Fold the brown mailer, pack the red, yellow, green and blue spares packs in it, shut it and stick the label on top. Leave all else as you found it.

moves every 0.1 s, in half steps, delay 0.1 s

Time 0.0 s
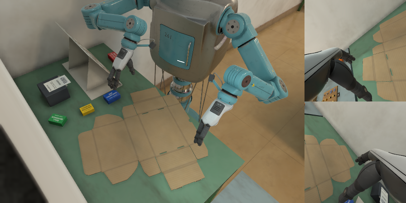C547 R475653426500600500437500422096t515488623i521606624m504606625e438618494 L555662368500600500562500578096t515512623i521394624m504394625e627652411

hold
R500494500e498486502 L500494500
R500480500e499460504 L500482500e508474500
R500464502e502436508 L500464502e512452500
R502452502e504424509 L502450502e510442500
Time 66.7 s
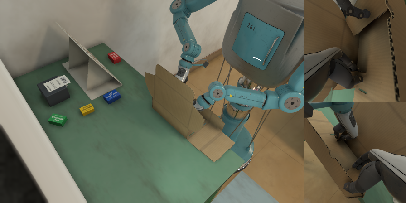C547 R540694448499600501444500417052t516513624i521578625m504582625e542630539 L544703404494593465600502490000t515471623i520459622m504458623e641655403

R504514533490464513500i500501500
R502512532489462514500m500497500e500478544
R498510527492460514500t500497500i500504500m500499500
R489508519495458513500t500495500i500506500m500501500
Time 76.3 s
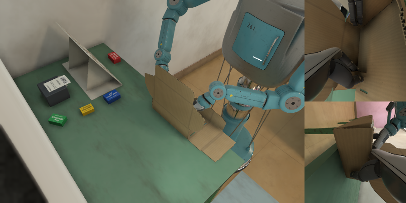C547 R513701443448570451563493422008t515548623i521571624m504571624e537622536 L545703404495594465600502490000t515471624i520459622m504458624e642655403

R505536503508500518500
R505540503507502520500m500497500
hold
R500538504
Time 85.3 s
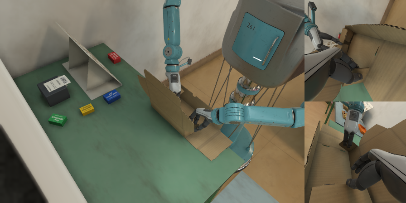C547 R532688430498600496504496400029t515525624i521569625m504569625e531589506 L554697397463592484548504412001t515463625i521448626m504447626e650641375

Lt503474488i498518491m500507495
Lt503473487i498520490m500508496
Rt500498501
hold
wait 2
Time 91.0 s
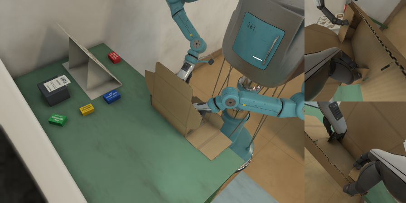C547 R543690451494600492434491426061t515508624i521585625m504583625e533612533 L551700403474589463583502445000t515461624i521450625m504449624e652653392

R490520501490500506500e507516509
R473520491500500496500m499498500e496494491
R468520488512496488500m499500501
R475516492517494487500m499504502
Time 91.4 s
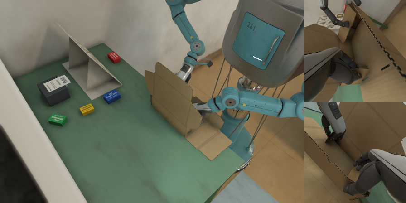C547 R541693450491599487435484426059t515508624i521585625m504579625e534615535 L551700403474589463583502445000t515461624i521450625m504448624e652653391

R486510496519492488500m499504501
R491508499519490488500m499504501
R494510506511486493500m500504500
R500510512502482501500m500504500
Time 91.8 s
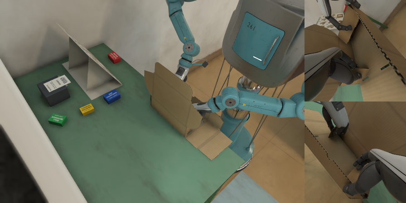C547 R539695450500600499440499420061t515508624i521585625m503583626e532610530 L551700403474589463583502445000t515461624i521450625m504448624e652653392

R506510522494476510500m500503500
R510512527491468516500m500502500
R509512528488462516500
R505512526491460516500e506500541
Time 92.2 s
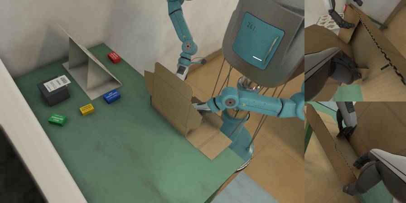C547 R540697454493600494457492410064t515508624i521585625m504588626e532610535 L550700403474589463583502445000t515461624i521450625m504448624e652653391

R497510521494458515500m500498500e503492530
R490506513495458513500m501497500e501490522
R485504510496458514500m501496500
R483502506496460514500
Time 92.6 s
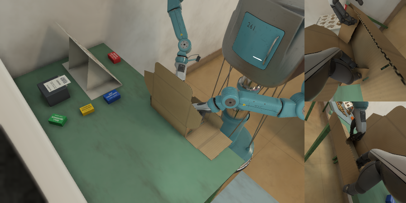C547 R539698458485598485488484402063t515508624i521585625m504588626e533610543 L550700403474589463583502445000t515461624i521450625m504448624e652653392

R482502503495460516500m500496499
R479504499496460519500
R476502493495462520500 Lt505473487i498523487m501503499
R470500487495464520500m499498500
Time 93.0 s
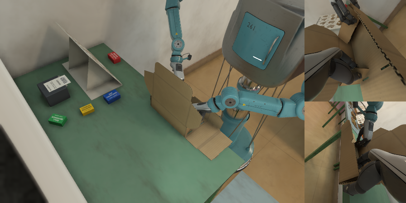C547 R535698458478595477520481404062t515508624i521585625m505585625e534609545 L550700403474589463583502445000t515461624i521450625m504448624e652653391

R462500478495466520500
R451498464495472520500
R447496457495476520500
R444494453497476521500m500501500
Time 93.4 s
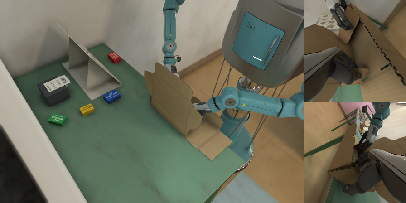C547 R526698452471590468544483412061t515508624i521585625m504584625e534612544 L550700403474589463583502445000t515461623i520450625m505448624e652653392

R448494455495478520500m500502500
R453494461496482519500
R469498475497488512500
R484500488
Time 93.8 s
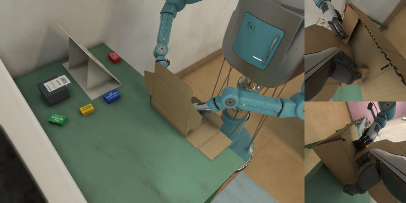C547 R516696444464584460559488420062t515508624i521586625m504585625e534616536 L550700403474589463583502445000t515461623i520450625m505448624e652653392

hold
R498500499500500500500
hold
hold
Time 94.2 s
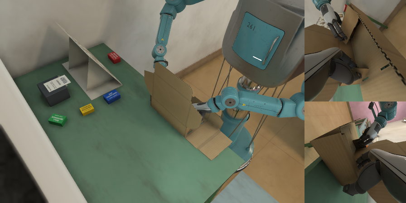C547 R515696443464584459560488421062t515508624i521586625m504585625e534616535 L550700403474589463583502445000t515461623i520450625m505448624e652653392

R500508496509500505500t500503500m500497500 L502506501
R500514496517498510500t500505500m500495500 L502502501
R499516497520498514500t500505500 L500500500t506474488m500503499
R497516505520500514500t500505500m500495500
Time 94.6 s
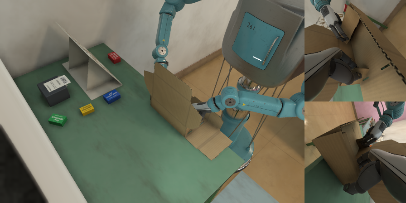C547 R514698442460585466561497421057t515511624i521586625m504582625e533613531 L550700403474589463583501445000t515461623i520450625m505448625e652653391

R494516510518500513500t500504500m500495500 L502504501
R488514512516500512500t500504500m500495500
R491510507509500508500t500504500m500501500
hold
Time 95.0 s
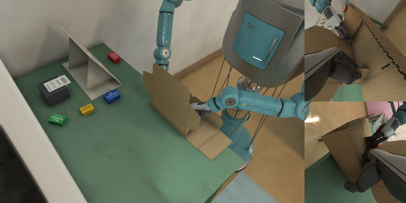C547 R513701444452584475561512422050t516516624i521585625m504578625e530605523 L550699403474589463583501445000t515461624i520450625m504448625e652653391

Rt500503500
R499500502t500503500
Rt499503500
Rt499503500
Rt500503500
Rt500503500
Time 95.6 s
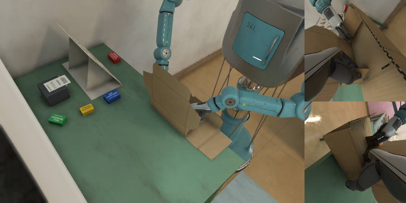C547 R513701445452584476561512422046t515522624i521586625m504580625e530604522 L550699403474589463583501445000t515461624i520450625m504448625e652653391

Rt500503500
Rt500503500
Rt500503500
Rt500503500
Rt500503500
Rt500503500
hold
Rt500503500
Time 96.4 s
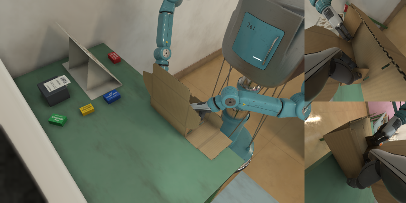C547 R513701445452584476561512422039t515529624i521586625m504580625e530604522 L550699403474589463583501445000t515461624i520450625m504448625e652653391

hold
Rt500503500
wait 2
Rt499502500
Rt499502500
R499500502t500502500
Rt500503500
hold
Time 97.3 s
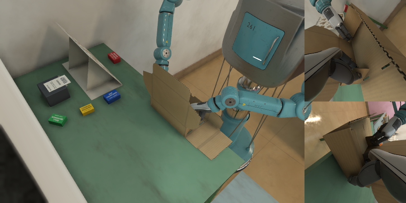C547 R513701445452584476561512422034t515534624i521586625m504580625e530604522 L550699403474589463583501445000t515461624i520450625m504448625e652653391

Rt500502500
Rt500503500
hold
Rt500502499i500497500m500499500
Rt501511495i500490499m501495499
Rt502520491i500484499m501492499
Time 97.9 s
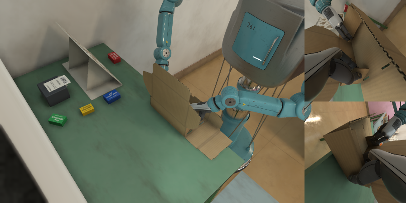C547 R513701445452584476561512422030t515537624i521585625m504580625e530604522 L550699403474589463583501445000t515461624i520450625m504448625e652653391

Rt503523489i500484498m500492498
Rt502521490i500487499m500494499
R502500497500500500500t502516493m500496499
Rt502516493i499489498m500493499
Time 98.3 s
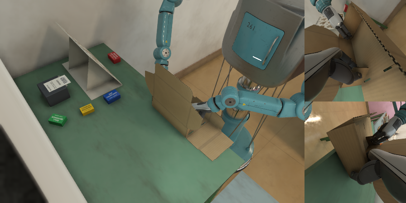C547 R512701445452584476561513422009t516548620i521573625m504572624e530604522 L550699403474589463583501445000t516461624i520450625m504449625e652653391

Rt502516493i499488497
R503498495i499489497m500493498
Rt502516493m500493498
Ri500489497
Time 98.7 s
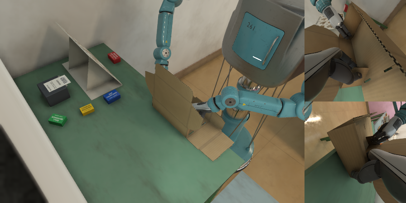C547 R512701445452584476561513422005t516550620i521570624m504570624e530604522 L551699403474589463584501445000t516461624i520449625m504449625e652653391

Rt502517492m500493498
Ri500488497m500492498
Rt501518492
Rm500491498
Rt502519491i499487497m501491497
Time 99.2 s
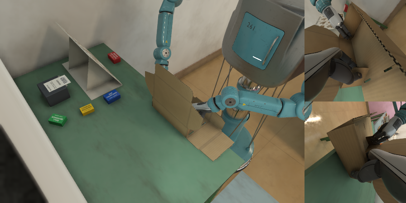C547 R512701445452584476561513422004t516550622i521570624m504569624e530604522 L551699403474589463584501445000t516461624i520449625m504449625e652653391

Rm501490497
hold
hold
hold
Lt504475489
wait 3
R502500497491500504500t500515493i500490497m500492496
R502502497482498508500t500512495i500492498m500493497
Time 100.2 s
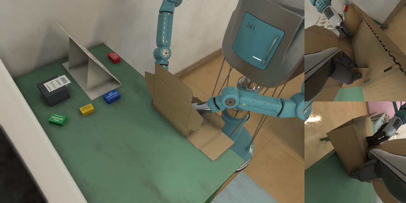C547 R512701445451584476561512422004t516550622i521569625m505569625e530604522 L551699403474589463584501445000t516461624i520450625m504449625e652653391

R503504499479498508500t500510496i500494498
R502502501478498510500t500509497i500496499m500495498
R500502500478498510500t500509497i500497499
R499504502478498510500
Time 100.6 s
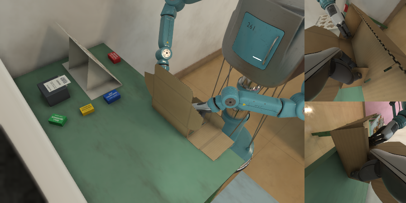C547 R512701445447576463561505421005t515548623i521568624m505568624e533614532 L551699403474589463584501445000t516461624i520450625m505449625e652653391

R499510502484498511500t501510496 Li498524486
R499518502491500511500
R501526503496500511500i500498500
R501534503498498511500t502512495i500497500m500497500
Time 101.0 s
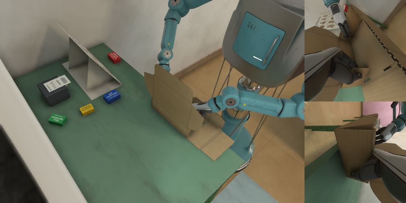C547 R512701445442569457561501421005t515548623i521568624m505568624e540625539 L551699403474589463584501445000t516462624i521450625m505449625e652653391

R500534504
R496504500500500500500 L496502500500500500500
hold
hold
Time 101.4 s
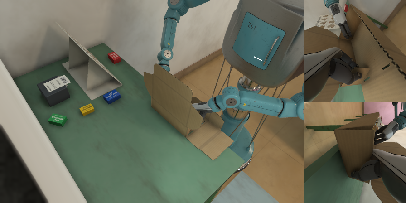C547 R511702445442571460559503420005t514549623i521569625m505569625e538623538 L551699403474589463584502445000t516462624i521450625m504448625e652653391

hold
hold
Rt502512496
hold
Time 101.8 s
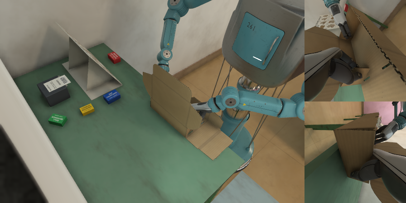C547 R511702445441569458560502420006t514548623i521568625m505569625e539624539 L551699403474589463584501445000t516462624i521450625m504449625e652653391

Ri499498499
R506504497t501506498i500499500m500498500
R508502495498496503500t500500499i501500500m500501500
Rt500499500i500501500
R509502496498494503500t500499500i500502500m500502500
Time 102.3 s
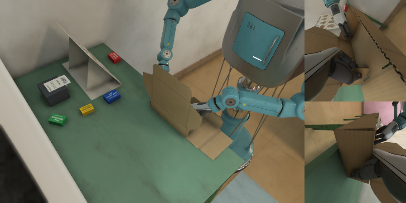C547 R511702445441569458560502420007t514546624i521568625m505569625e539624539 L551699403474589463584501445000t516462624i521450625m504449625e652653391

R506500497500494504500t500499499i500503500m500503500
R506500497500496504500t500499499i500504500m500504500
R505498496500496504500t501486499i500510500m500509500
R504498498498496503500t501478499i500508501m500507500
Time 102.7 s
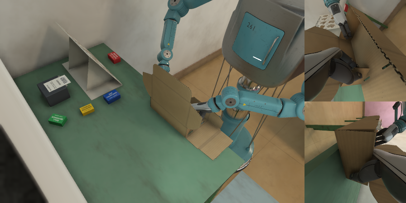C547 R512701444441568456563503422015t514542624i522571625m505572625e539625539 L551699403474589463584501445000t516462624i521450625m504449625e652653391

Rt502478498i500504500m500503500
R500500500499500502500t501490500i500499500m500498500
Rt500499501i500497500m500496500
Ri500496500m500496500
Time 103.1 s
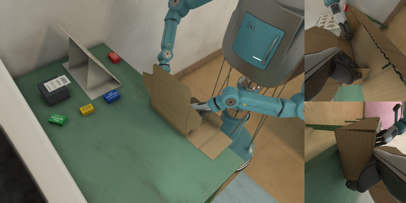C547 R512701444441566454564504423043t515520623i522578625m505578625e540626539 L551699403474589463584501445000t516462624i521450625m504448625e652653391

Ri500496500m500496500
Ri500496500m500496500
Ri500497500
hold
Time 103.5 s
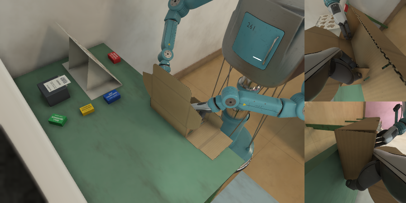C547 R512701444441566454564504423036t515522625i521573625m505572625e540625539 L551699403474589463584501445000t516462624i521450625m504448625e652653391

hold
R500498500t500501500i500501500 Lt503476490i497522488
R503484499 L501502498501504498500t501488496i498511495m500501499
R504468500499500495500t500506499i500497500m500498500 L503500499500508496500t501500500i500499500m500499500
R509456505495500485500t500502500i500499500 L503500499501510494500t500501500
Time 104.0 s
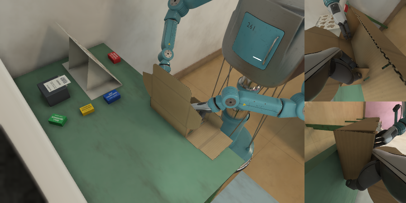C547 R512700444441566454564504423034t515523625i521573625m505571625e539624539 L551699403474589463583501444000t515462624i521450625m504448625e652653391

R512452512494498475500t500503499m500499500 L503500499500510496500t501502500i501499500m500498500
R514448515491498472500t501508498i499496499m500497499 L503500499501506498500t500502500i500499500m500498500
R515448514491500469500t500499500i500501500m499500500 L503494499500504500500t500503500i500497500m500496500
R518462506497506466500t500503500i500498500m500499500 L501474498500504500500t500509500i500488500m500490500
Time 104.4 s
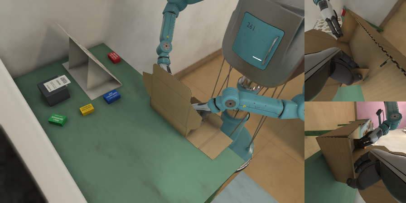C547 R515690445451572451564491424027t515528624i521570625m505569625e538619545 L551699403474590465580499439003t515465624i521448625m504446625e651651388

R517474494507510465500t499495501m500501501 L503450499500504500500t500513500i500482500m500485500
R518486485513514466500 L510430499504496500500t500516500i500481500m500484500
R517492480515516467500 L522428499510486499500t500517500i500482500m500482500
R516496481518516466500 L528450503516468500500t500518500i500483500m500483501
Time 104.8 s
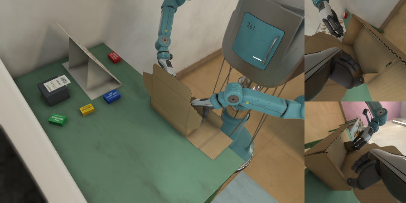C547 R520684445467583455554478419027t515526624i521568625m504569626e534612544 L553690403474590466579500439032t515478624i521431625m504431625e652649385

R515496483519518467500 L534476506519454500500i500487500m500486500
R515496483519518467500 L534490509520448498500t500506500
R516496481519516467500 L533492508520446498500m500496500
R517498480519518467500 L534494506520446498500
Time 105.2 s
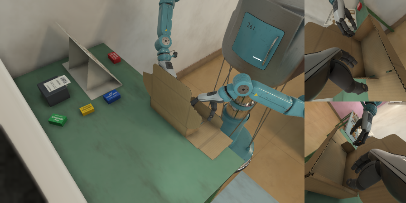C547 R523684442484594470538478410029t515525624i521568625m504569626e530602534 L560683404484595472593506464066t515494624i521413625m504413625e657653389

R519502479519520472500 L534494506520448498500
R525516473521524480500 L534492506520448498500
R529532466524528491500 L534492506520448498500
R528546465524528498500 L535494507520446498500
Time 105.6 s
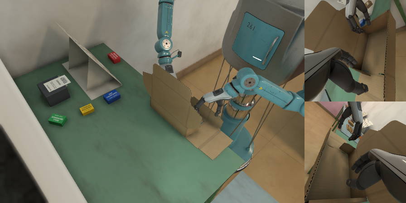C547 R528685438501599484520485403029t515525624i521568625m504569626e529595522 L567681405494598483600507503067t515494624i521412625m504412625e661658400

R523554469521524501500 L536496505518446497500e511510541
R514560480512516503500 L536504505518448497500e512502514
R507564492 L533516503514450499500e515500502
R501560498502502501500 L529542498507454500500e522504513
